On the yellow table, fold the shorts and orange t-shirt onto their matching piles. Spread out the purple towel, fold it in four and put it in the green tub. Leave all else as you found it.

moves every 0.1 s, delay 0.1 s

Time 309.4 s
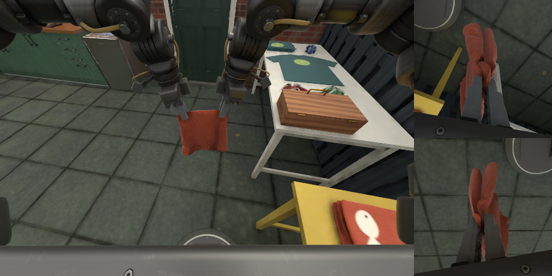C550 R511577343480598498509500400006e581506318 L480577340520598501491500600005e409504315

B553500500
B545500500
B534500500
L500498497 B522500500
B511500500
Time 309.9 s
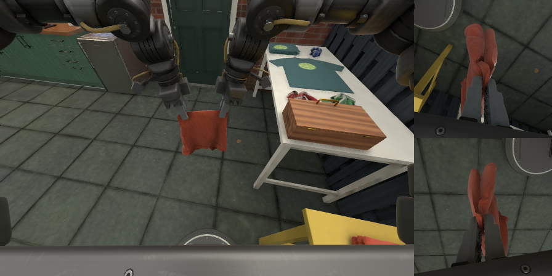C550 R511578342480598498509499400006e581505317 L480578340520598501491501600005e409504314

B502500497
B500500492
B500500484
B501500477
R502501502 B502500470
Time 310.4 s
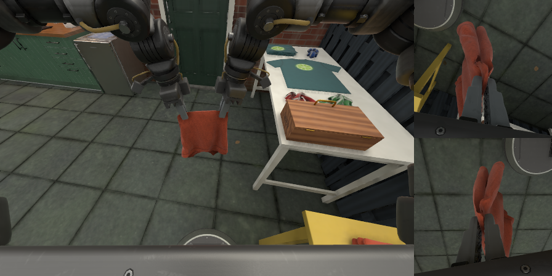C549 R511577343480598498509500400006e582506319 L480577340521598502491500600005e409504316

B502500464
B502500458
L501499499 B502500451
R501499499 B503500445
L502500500 B503500441
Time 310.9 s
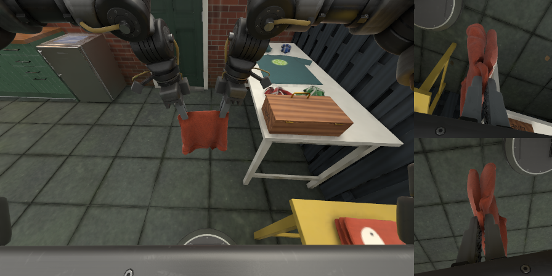C550 R511577343480598498509500400006e582506318 L480577340520598501491500600006e409504315

B504500436
R501500500 B504499432
R501499499500501500500 B504499427
B504499423
L501499500500501500500 B505499420
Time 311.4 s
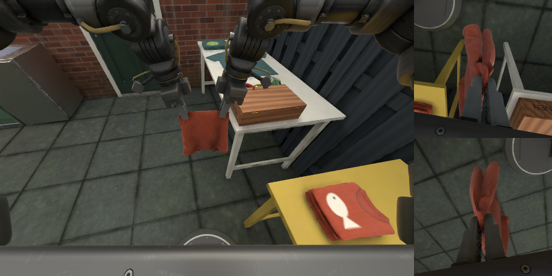C550 R511577343480598498509500400006e582505318 L480577340520598501491501600005e409504315

B505499419
L500500500 B505499416
B505499415
B504499416
B504499416
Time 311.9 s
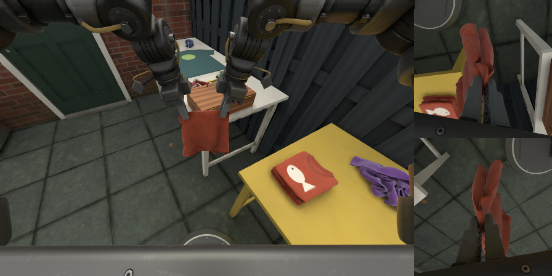C550 R511577343480598498509500400006e582505318 L480577340520598501492501600005e409504315

B505499416
B505499417
B504499419
B504499419
B504499422
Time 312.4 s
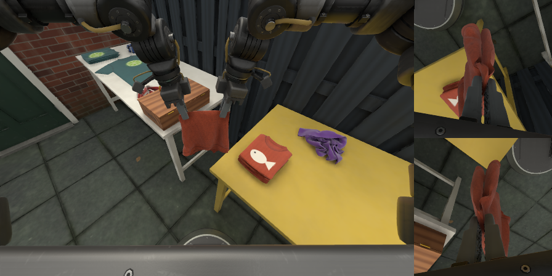C550 R511577343480598498509500400006e582505318 L480577340520598501492501600005e409504315

B504499427
B504499430
B503499436
B503499440
R499500499 B503499444
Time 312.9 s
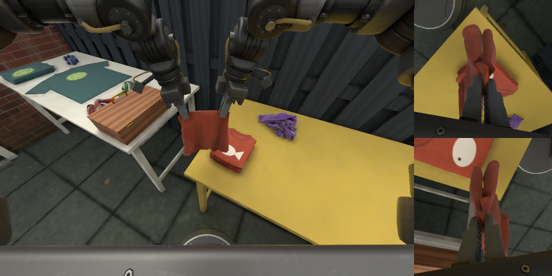C550 R511577343480598498509500400006e582505318 L480577340520598501492501600005e409504315

B502499450
B502499456
B502499462
L498500499 B501499469
R499500500 B501499477
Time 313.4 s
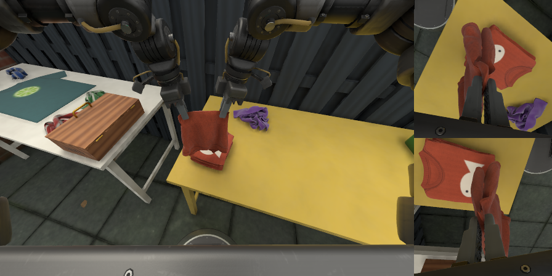C550 R511577343480598498509500400006e582506318 L480577340520598501492501600005e409504315

B501499482
R498499500 L499499500 B500499490
hold
hold
hold
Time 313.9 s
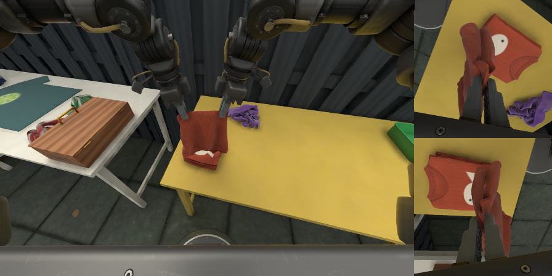C550 R511577343480598498509500400006e581506318 L480577340520598501492501600005e408504315

hold
hold
B500500500
hold
hold
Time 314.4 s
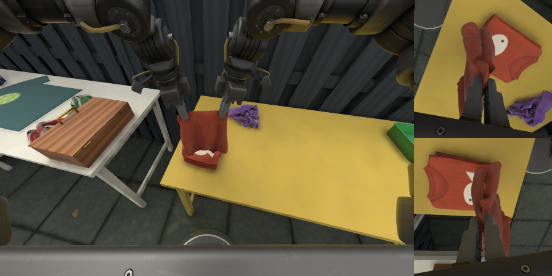C550 R511577343480598498509500400006e581505318 L480577340520598501492501600005e409504315

hold
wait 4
R500500501 L500500502
R500500503500501500500e499496498 L500500505500501500500
R500500505501502500500e498493496 L500500508501502500500
R500499506501503500500e498492496 L500500511501503500500
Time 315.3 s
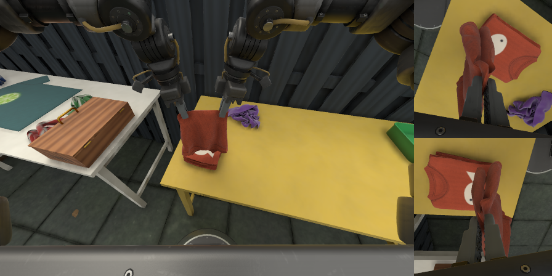C550 R511577344480598498508500400006e581505318 L480577342520598501492501600005e409504315

R500500508501503500500e498496498 L501499514501503500500
R500500510501504501500 L501500516501504500500
R501501513501504500500 L501501519502504500500
R502500514502505500500 L501501521502504500500
R502500515502505500500 L501500523503505500500
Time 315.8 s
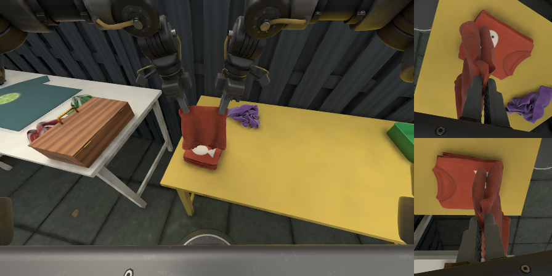C550 R511577348479598501502502400006e580503317 L480577349521598502498499600005e412504316

R501500516502505500500 L502500524503505500500
R502501518502505500500 L503501525503505500500
R502501520503505500500 L503501527502505500500
R503502521503505500500 L503501528503505500500
R503502521503505500500 L503501528503505500500
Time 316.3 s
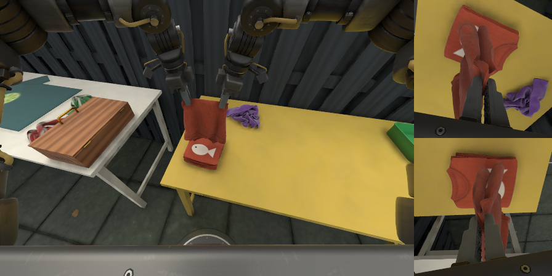C550 R512578357480598507494506400006e578504318 L482578362521598503506495600005e419505318

R504502521503505500500 L504502527503505500500
R504501522503505500500 L504502527503505499500
R504502522503505500500 L505502527504505499500
R505503523503505500500 L506503527504505500500
R506504526503505499500 L506504529503505500500
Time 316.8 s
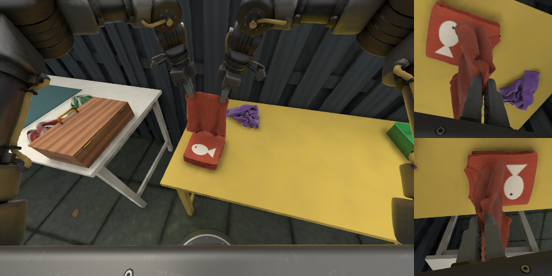C550 R514579368480597512486510401006e576506320 L484579375522597506514490598005e428508321

R507506529503505499500 L507506531503505500500
R507508532503505499500e487506504 L508508532503505499500
R507511532503505500500 L507512531504504499500
R506512527504504500500 L506513526504504499500
R504515520504503499500 L504515520504503500500
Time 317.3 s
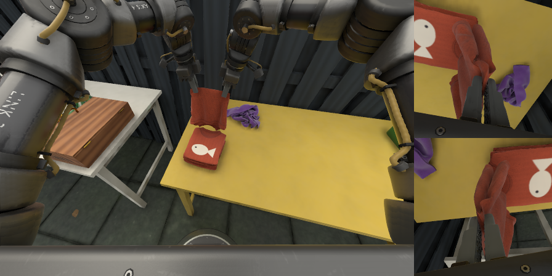C550 R517583382482597518478514403006e570510322 L487583390524597509522486597005e443514323

R503518511504502499500 L502518511504502500500
R501521503504501499500 L500522503504501499500
R499526497504501499500 L499525498504500498500
R498527495505501499500 L498527495505500498500e470507506
R498525492505500499500 L498525492505500499500
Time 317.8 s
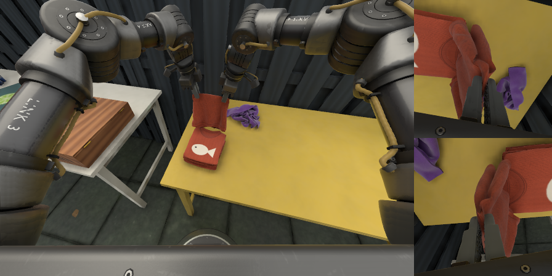C550 R518593386485596525476521405006e571516325 L488594394525596514524480595005e442521326

R498520487505500499500 L497521487505500499500
R497517481505500499500 L496517481505500499500
R494516476505500499500 L495514477505500498500
R493515473505500499500 L494514473505500498500
R493514473505500499500 L493514472505501498500
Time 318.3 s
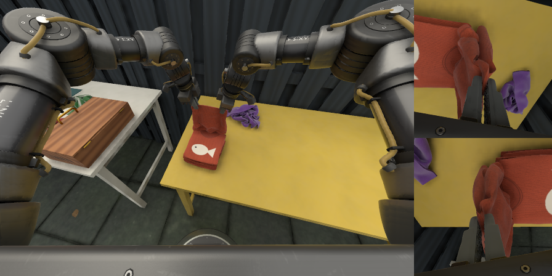C550 R516603378486594533477529407006e576521326 L486603386527594523523471593005e426523327

R494515473505500499500 L493515473505501499500
R495516474505500498500 L494516474505500499500
R495516475505500498500 L495516476506500499500e479505497
R495515476506500498500 L495515476506500498500e481506497
R495515477507500498500 L494515476507500498500e481507497
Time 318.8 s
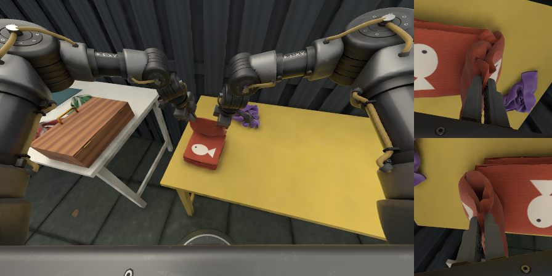C550 R513611365489591541478538410006e576523327 L483611373529591531522462590005e412527325

R495516476507500498500 L494516476507500498500
R494516476507500498500 L494516477507501498500
R494516477507500498500 L495516477507501498500
R494516478507500498500e469501501 L494516477507500498500
R495516478507500498500e464501500 L495516477507500498500
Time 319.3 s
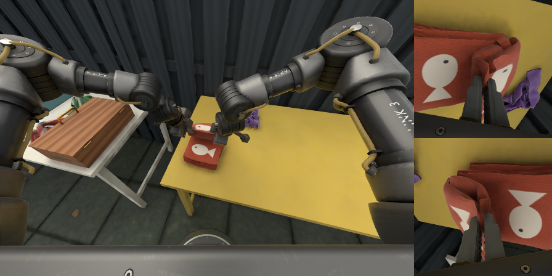C550 R510619354491585551479549415006e568526328 L480619361532585541521451585005e404532324

R495515479507500498500e463504500 L495515479507500498500
R496515479507500498500e460508499 L495515480507500499500
R496515481507500498500e456504496 L496515482507500499500
R496515483507500498500e450502492 L496514483507500498500
R496512486506500498500e453503490 L496513485507500498500
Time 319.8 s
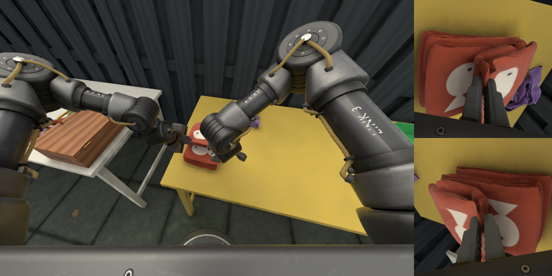C550 R508626344493579561481559422006e549528328 L478626352534579551520441578005e399539324

R497511486506500499500 L496512486506500499500
R498510489505501499500 L498510489505500499500
R499509490504501499500 L499507491504500499500
R499506493503500499500 L499506493503500499500
R499504495502500499500 L498505495
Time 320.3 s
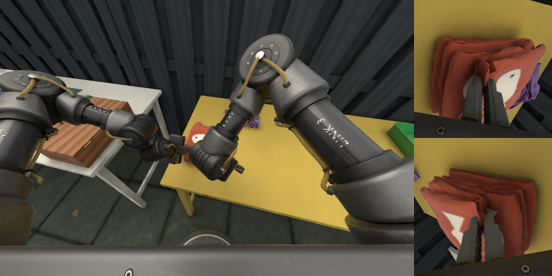C550 R507631338495574567482566427006e530532324 L477631346536574557518434573005e397548324

R499502497 L499503497502500500500
hold
L501500499
hold
hold
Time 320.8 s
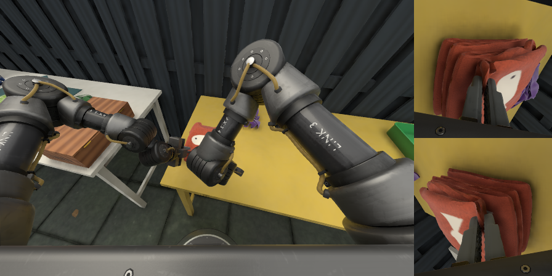C550 R506632337496573568482567428006e526534322 L476632345536573559518433572005e396551323

hold
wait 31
R500502498 L500501498
R499504496 L499503496
R499505494 L498505494
R499504494501500500500 L498505494
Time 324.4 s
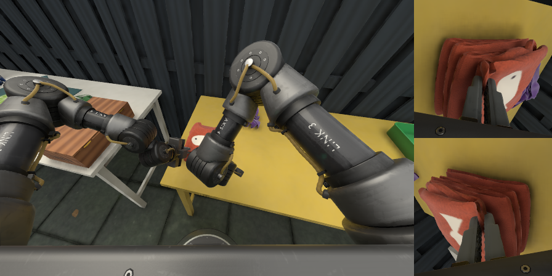C550 R506633337496573568482567428006e526534322 L476632344536573559518433572005e396551323

hold
R500501498 L500501498
hold
hold
hold
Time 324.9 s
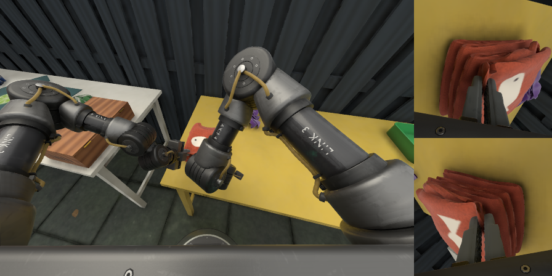C550 R506634335496572569482567428006e523536321 L476634343536572559518433572005e395553323

hold
R500500500500500500524 L500500500499500500525
hold
hold
hold
hold
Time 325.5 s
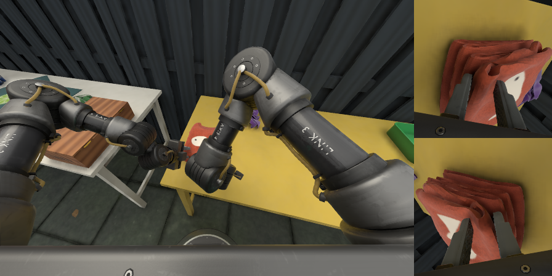C550 R506634335496573569482567428030e523536321 L476634343536573558518433572030e395553323

hold
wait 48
R499496496499500500500 L499497496
R499492492498500500500 L498493493499500500500
R498487488497500501500e494480493 L497487488498501500500e506477503
R498484485496499501500e494475491 L496484486497501501500e511469502
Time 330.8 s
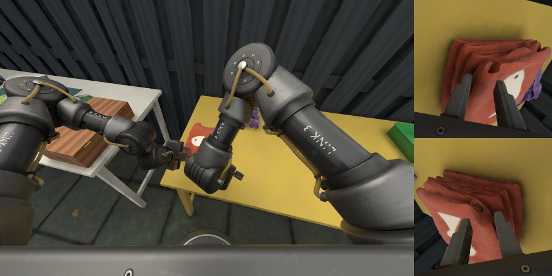C550 R506632333496574567482566427030e523534321 L475632341536573558518434573030e396551323

R500480486495499500500e502468493 L495480487496501502500e513463502
R503478489494498499500e516468498 L495479491495501504500e513460501
R508477493492496497500e531467503 L496477494494504507500
R513477493491494494500 L496477495495506510500
R517477493490491492500 L495477496495509513500
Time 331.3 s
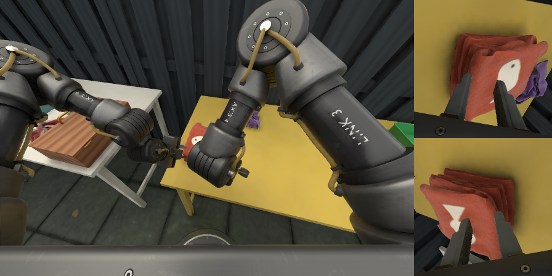C550 R507622328495580560486559420030e527520319 L473622336533580551525441577030e401534324

R520478493490489490500 L494478497496511514500
R521481494491489491500 L494480499496511513500
R522483495492489492500 L494482501497511511500
R523484496493489492500 L494484502497510510500
R524484497493488493500 L495485503497510509500
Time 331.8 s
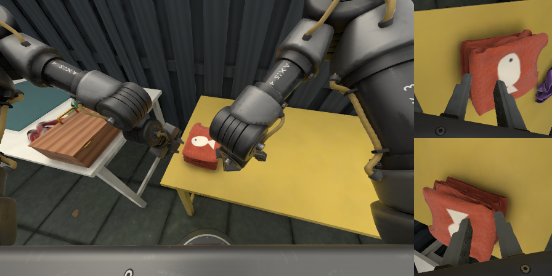C550 R517612325498589546509546412030e548508320 L470612335524588540550453573030e405517320

R526485497493488493500 L495485503497510509500
R528485498493487493500 L494485504497510509500
R530486499493487493500 L494485504497511508500
R531486499493486494500 L494485506497511508500
R533487500494486494500 L494486507497511508500
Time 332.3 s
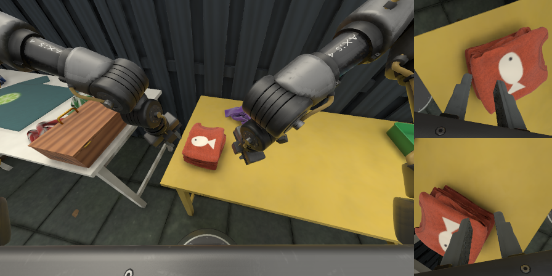C550 R530605324500594535533533412030e571503318 L467605337517593532568466565030e404509316

R535487501494485494500e552495483 L494487508497510508500e503486494
R537487502494485494500e552496481 L494488508497510507500
R538488503494485495500e552500479 L494488509497510507500
R539489503495484495500e551503478 L494489510497511507500
R541491504495483495500e549505476 L493490511497511506500
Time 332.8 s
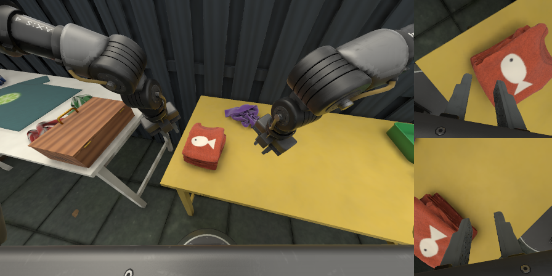C550 R548599325501597526557521421030e598501310 L464599341510596525582478553030e404503313

R543492505496483495500 L493492512497511506500
R544492505496483495500 L493492513498510505500
R543493505496484495500 L494493514498510505500
R541494506497484496500 L494494513498509504500
R537496506498486497500 L495496512499508504500
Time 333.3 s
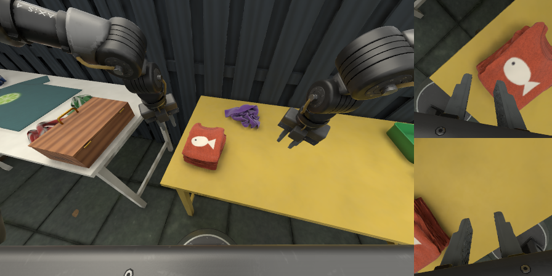C550 R569595327502598519579510439030e620505298 L461595347505598519592488538030e406501312

R532498505498488497500 L496498511499507503500
R525499504499491497500 L497499509500506502500
R517499503499493498500e509502490 L497499506500504501500
R509499501500496499500 L498499503500502501500
R503499500
